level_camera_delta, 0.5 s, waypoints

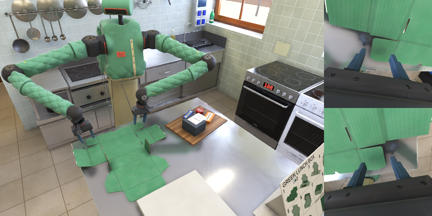R -453 897 961, 13 99 8, -87 15 -48, 60. L -145 896 1134, -13 99 -8, -86 -15 -48, 60. Base. Camera 938, 1 57 82, 100 -1 0

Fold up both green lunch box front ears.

R515519508501500498499 L485520491499500502499 B500500499
